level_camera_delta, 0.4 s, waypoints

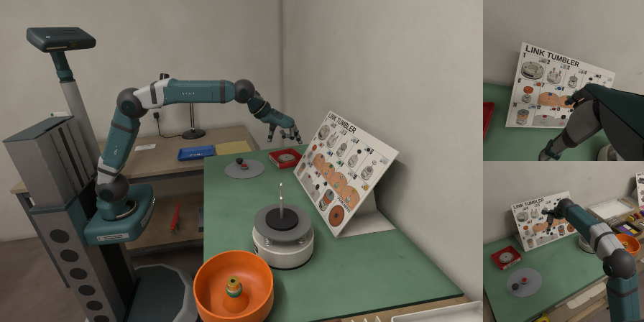R 127 362 880, 11 95 29, 93 0 -36, 67, tips 15 -9 124, 15 102 125, 6 44 74. Camera 575, -4 44 90, 100 8 0

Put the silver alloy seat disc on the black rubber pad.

R523552637500477500500t500500500i500500500m500500500
